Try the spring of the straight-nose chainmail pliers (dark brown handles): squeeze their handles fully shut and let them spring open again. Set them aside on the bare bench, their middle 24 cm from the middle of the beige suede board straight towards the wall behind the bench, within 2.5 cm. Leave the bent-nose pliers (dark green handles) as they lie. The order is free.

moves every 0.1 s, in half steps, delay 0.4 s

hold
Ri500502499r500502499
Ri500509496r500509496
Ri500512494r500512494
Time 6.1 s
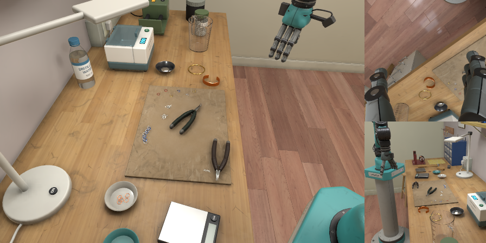C545 R578586422500600501435500424106t500436622i519562623m500562623r481562623

Ri500520488r500520488
hold
Ri500512491r500512491
Ri500505496r500505496
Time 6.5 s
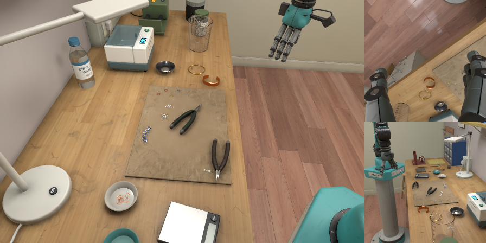C545 R578586422500600501435500424106t500436622i519565622m500562623r481565622

Ri500503497r500503497
hold
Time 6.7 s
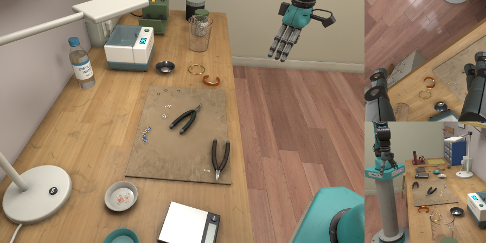C545 R578586422500600501435500424106t500436622i519574618m500562623r481574618

R492504491499504498500t500504500m500496500
R479508475498512497500t500507500m500493500
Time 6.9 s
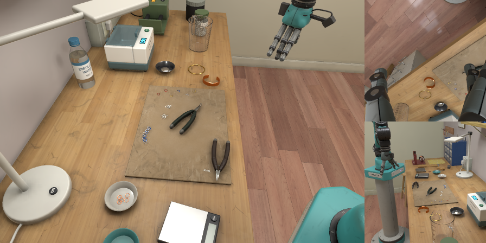C545 R578586422500600501435500424106t500436622i519583611m500562623r481583611

R464514458494522494500t500510500m500490500
R453520444490528492500t500511500m500490500
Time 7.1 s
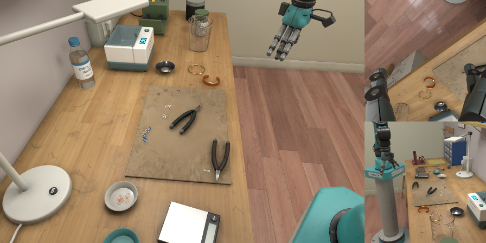C545 R578586422500600501435500424106t500436622i519585610m500562623r481585610

R445526437489532493500t500510499m500489499
R444526436489534493500t500508499m500489499
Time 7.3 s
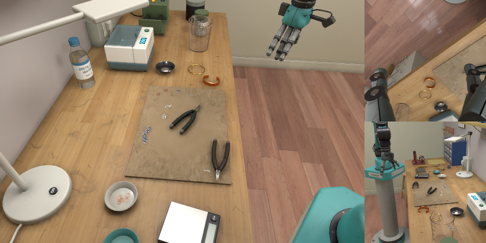C545 R578586421500600500434501425106t500437622i519586609m500562623r481586609

R446528435489534493500t500506500m500490500
R444530436489532493500t500506500m500496500
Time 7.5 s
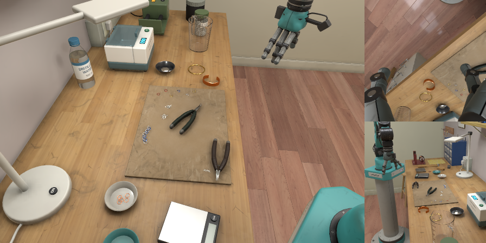C545 R574588417502600499429501430098t500442622i519586608m500555624r481586608

R445532437487532494500t500506500m500496500
R447534436486534496500t500503500m500498500
